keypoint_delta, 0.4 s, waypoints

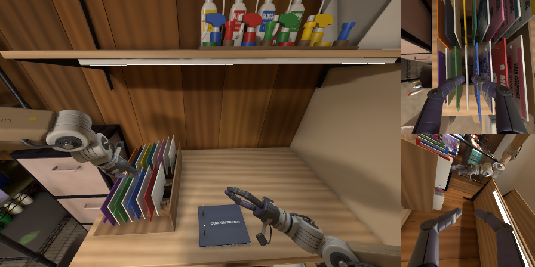R 98 398 270, -88 -24 41, 7 -92 -38, 24, tips 0 -21 146, 0 20 147. L -299 443 373, -2 93 37, 100 0 5, 12, tips 0 15 146, 0 -14 147. Base. Head -2 32. Camera 1502, 0 53 85, 100 0 0

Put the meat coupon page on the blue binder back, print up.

R466518523519422493537439488t500500500i500500500 L498508500504501499495501499t500500500i500499500 B500500500 E501500
